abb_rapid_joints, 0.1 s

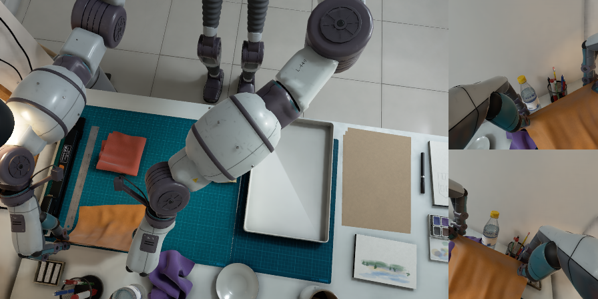R joints 60 14 0 61 27 -63 -7, 961 -319 176, 13 20 -97, 99 2 14, 0, tips 21 48 154, 31 64 155, 6 60 154. L joints 94 8 -99 54 49 -41 73, 962 -114 177, 13 -21 -97, -99 0 -13, 0, tips 24 -47 154, 31 -64 155, 6 -59 154. Torso joints 529. Base. Camera 924 78 1038, -29 -3 -96, -14 99 1
T_ROB_R: MoveAbsJ [60.0,13.8,0.4,60.8,27.2,-62.6,-7.4], vmax, fine, tool0;
T_ROB_R: g_MoveTo 0.0;
T_ROB_R: Set_thumb [21.3,47.6,154.0];
T_ROB_R: Set_index [30.6,63.5,155.2];
T_ROB_R: Set_middle [5.8,60.2,154.1];
T_ROB_L: MoveAbsJ [94.3,7.9,-99.4,54.1,48.9,-40.7,72.6], vmax, fine, tool0;
T_ROB_L: g_MoveTo 0.0;
T_ROB_L: Set_thumb [23.6,-46.9,154.2];
T_ROB_L: Set_index [30.5,-64.2,155.5];
T_ROB_L: Set_middle [5.9,-59.0,154.0];
Set_torso [528.9];
Set_base [0.0,0.0,0.0];

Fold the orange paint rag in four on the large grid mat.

T_ROB_R: MoveAbsJ [58.1,14.3,1.0,66.5,26.9,-66.3,-5.7], vmax, fine, tool0;
T_ROB_R: Set_thumb [22.6,65.8,147.8];
T_ROB_R: Set_index [29.2,51.0,150.6];
T_ROB_R: Set_middle [5.8,56.2,152.4];
T_ROB_L: MoveAbsJ [95.6,10.6,-99.0,60.2,47.2,-43.8,75.1], vmax, fine, tool0;
T_ROB_L: g_MoveTo 0.3;
T_ROB_L: Set_thumb [22.6,-62.8,148.6];
T_ROB_L: Set_index [29.3,-52.7,151.6];
T_ROB_L: Set_middle [6.2,-56.5,152.7];
Set_base [0.1,0.2,0.0];
